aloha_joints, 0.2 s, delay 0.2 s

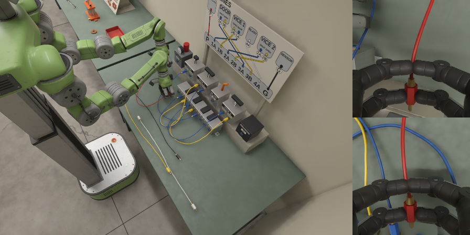R joints -18 5 59 36 115 133 59, 543 -120 49, -2 -28 -96, 7 96 -28, 0, tips 18 -8 130, 18 2 130, -18 11 129, -18 -13 129. L joints -10 25 47 35 149 130 61, 618 35 122, 0 -27 -96, -6 96 -27, 0, tips 19 7 131, 18 -5 131, -18 -11 130, -18 12 130. Torso joints 719. Base. Camera 155 -813 1049, 30 45 -84, 85 -53 2
[-0.175, 0.431, 0.821, 0.605, 2.603, 2.262, 1.064, 0.00, 0.019, 0.007, 0.131, 0.018, -0.005, 0.131, -0.018, -0.011, 0.130, -0.018, 0.012, 0.130, -0.308, 0.088, 1.023, 0.628, 2.011, 2.325, 1.034, 0.00, 0.018, -0.008, 0.130, 0.018, 0.002, 0.130, -0.018, 0.011, 0.129, -0.018, -0.013, 0.129, 0.719, 0.000, 0.000, 0.000]

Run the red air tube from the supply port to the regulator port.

[-0.149, 0.584, 0.675, 0.544, 2.710, 2.155, 1.034, 0.00, 0.019, -0.012, 0.115, 0.018, 0.023, 0.106, -0.018, 0.016, 0.109, -0.018, -0.016, 0.109, -0.313, 0.193, 0.897, 0.595, 2.049, 2.216, 1.052, 0.00, 0.019, 0.010, 0.116, 0.018, -0.024, 0.106, -0.018, -0.014, 0.110, -0.018, 0.014, 0.110, 0.719, 0.000, 0.000, 0.000]
